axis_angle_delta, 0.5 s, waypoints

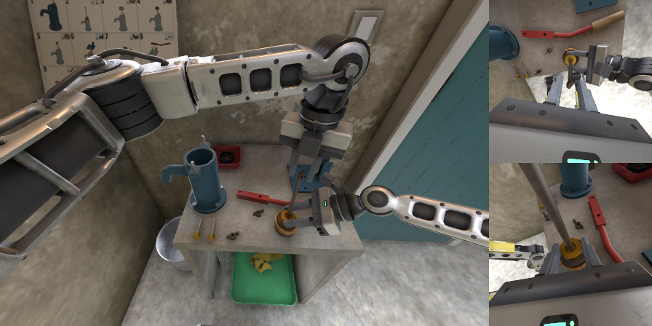R 396 -108 64, 15 80 -59, 98 -19 0, 39. L 395 -106 233, 0 0 -100, -40 -92 0, 28. Base. Head 3 41. Camera 124 4 494, 75 4 -66, 5 -100 0

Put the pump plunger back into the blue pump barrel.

right position: 0.1 0.0 -0.1; rotation: -0.46 -0.69 -0.56 0.3; gripper: 2.9
left gripper: 0.0
head: 0.0 -0.1
